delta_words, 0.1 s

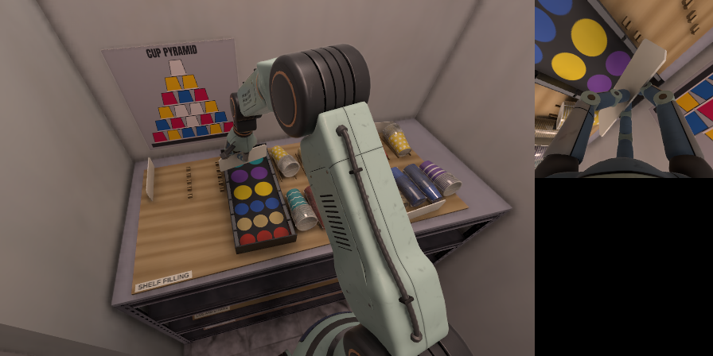R -98 591 616, -17 96 23, -45 -28 85, 11, tips 0 2 140, 14 13 150, -14 13 150. Base. Camera 737, 0 75 66, 100 0 0

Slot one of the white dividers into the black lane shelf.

R right 4 down 9 away 43 cw 14 close 11t500511492i494489496m506489496 B500500500
